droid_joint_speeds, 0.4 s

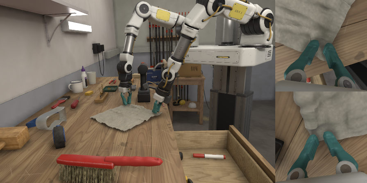R joints 34 63 14 101 -37 22 -85, 419 -318 904, 0 0 -100, 100 5 0, 10. L joints -14 68 22 97 -42 5 -14, 407 -108 906, 10 -36 -93, -97 -25 -1, 9. Torso joints 835. Camera 1056 519 1238, -63 -73 -25, -75 66 -5

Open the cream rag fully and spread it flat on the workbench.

[0.00, 0.06, -0.02, -0.03, -0.01, -0.05, 0.00, 0.86, 0.00, 0.09, 0.01, -0.08, -0.02, 0.02, -0.03, 0.87, 0.000]
